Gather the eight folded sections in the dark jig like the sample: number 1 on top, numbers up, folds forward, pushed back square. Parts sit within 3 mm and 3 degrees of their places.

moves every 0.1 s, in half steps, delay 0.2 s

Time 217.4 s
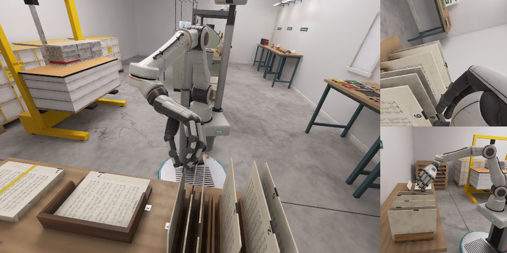C531 R500586343500576435598488486014t521549676i529584678m505584679r482585672l461588655e508516476

hold
hold
R499500503
hold
hold
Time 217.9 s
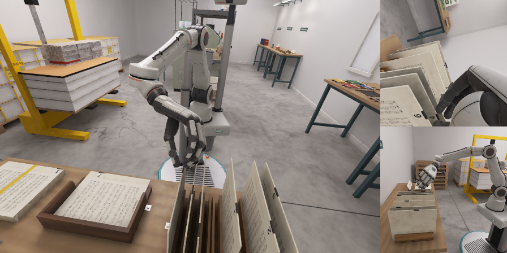C531 R500586343501576435598488487014t521549676i529584678m505584679r482585672l461588655e508516476

R500498504
hold
R499498503
R498504496
R497516486
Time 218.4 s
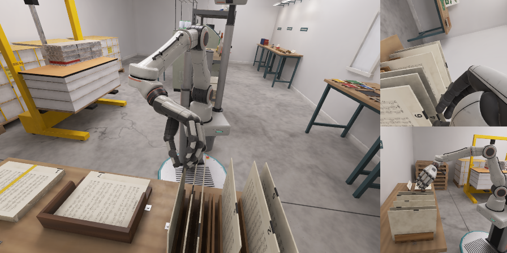C531 R500586343501576435598488487014t521549676i529584678m505584679r482585672l461588655e508516476

R494530471
R491540462
R489540463
R490532472
